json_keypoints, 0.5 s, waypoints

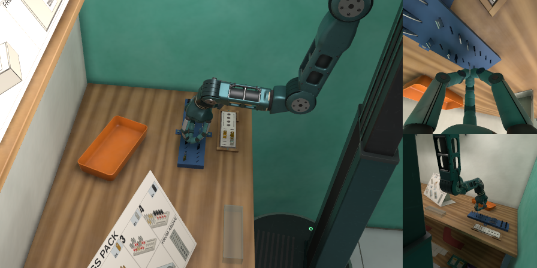R 457 0 77, 16 21 -96, -32 93 15, 0, tips 0 -8 152, 7 4 153, -5 3 151. Base. Camera 266 1198 1292, 9 -71 -70, -98 -19 6
{"arm": {"points": [437.9, -24.8, 193.0, 460.5, -8.9, 75.8, 454.0, 9.8, 78.8], "thumb": [0.0, -7.7, 152.3], "index": [6.9, 4.0, 152.5], "middle": [-5.0, 2.9, 151.2]}, "base": [0.0, 0.0, 0.000]}

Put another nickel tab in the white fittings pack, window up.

{"arm": {"points": [330.3, -126.6, 194.0, 355.7, -116.6, 76.7, 359.0, -97.3, 80.8], "thumb": [0.0, -0.1, 148.9], "index": [-2.2, -2.0, 147.1], "middle": [0.0, -0.1, 148.2]}}
